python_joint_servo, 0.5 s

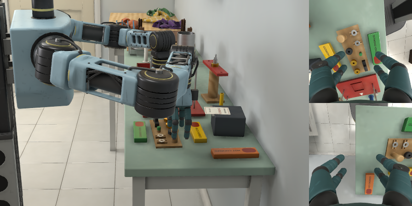R joints 81 48 -84 114 85 -92 -15, 422 -154 123, -1 0 -100, 15 99 0, 71, tips 19 -44 131, 19 43 131, -19 42 131, -19 -43 131. L joints 75 27 -77 105 79 -100 50, 421 52 126, -1 1 -100, -90 44 2, 68, tips 19 41 132, 19 -43 131, -19 -42 132, -19 41 131. Torso joints 656. Base. Camera 36 -1274 644, 25 90 -35, 97 -26 2
right.servo_j([1.422, 0.831, -1.470, 1.994, 1.485, -1.610, -0.263])
right.gripper.move(0.071)
right.move_thumb(0.019, -0.044, 0.131)
right.move_index(0.019, 0.043, 0.131)
right.move_middle(-0.019, 0.042, 0.131)
right.move_ring(-0.019, -0.043, 0.131)
left.servo_j([1.311, 0.469, -1.346, 1.834, 1.380, -1.742, 0.875])
left.gripper.move(0.068)
left.move_thumb(0.019, 0.041, 0.132)
left.move_index(0.019, -0.043, 0.131)
left.move_middle(-0.019, -0.042, 0.132)
left.move_ring(-0.019, 0.041, 0.131)
torso.move(0.656)
base.move(0.000, 0.000, 0.000)

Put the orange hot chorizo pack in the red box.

right.servo_j([1.439, 0.654, -1.495, 1.449, 1.460, -1.553, -0.618])
right.gripper.move(0.066)
right.move_thumb(0.018, -0.041, 0.131)
right.move_index(0.019, 0.041, 0.131)
right.move_middle(-0.019, 0.041, 0.131)
right.move_ring(-0.019, -0.041, 0.131)
left.servo_j([1.351, 0.149, -1.374, 1.193, 1.303, -1.636, 0.695])
left.gripper.move(0.061)
left.move_thumb(0.019, 0.038, 0.132)
left.move_index(0.019, -0.039, 0.131)
left.move_middle(-0.019, -0.038, 0.132)
left.move_ring(-0.019, 0.037, 0.131)
torso.move(0.657)
